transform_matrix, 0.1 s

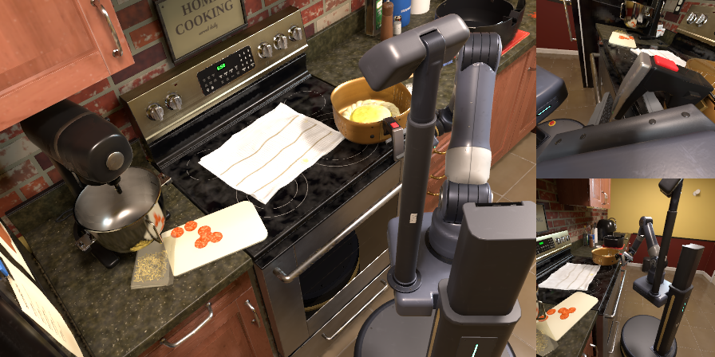R 359 139 987, -37 89 -27, 75 46 47, 50. Camera -771 302 2010, 70 16 -70, 8 -99 -14
matrix: -0.544 0.754 -0.368 0.359 0.033 0.457 0.889 0.139 0.838 0.471 -0.274 0.987; gripper: 0.050

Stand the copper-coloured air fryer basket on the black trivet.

matrix: -0.575 0.736 -0.357 0.359 0.015 0.447 0.894 0.138 0.818 0.509 -0.268 0.987; gripper: 0.041
